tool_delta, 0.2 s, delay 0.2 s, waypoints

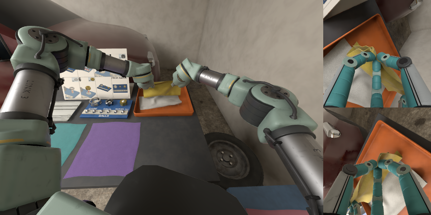R 98 371 634, -3 67 74, 2 75 -67, 3, tips 0 -9 147, 8 6 147, -8 6 147. L -86 378 627, -2 67 74, -2 -74 67, 4, tips 0 9 147, 9 -7 147, -9 -7 147. Base. Head 18 42. Camera 483, 0 67 74, 100 0 0

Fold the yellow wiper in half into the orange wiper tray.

R500502502502501501497t500504497i499499499m501498499 L500497504498500500496t500496498i500502499m500502500 B500500500 E499500
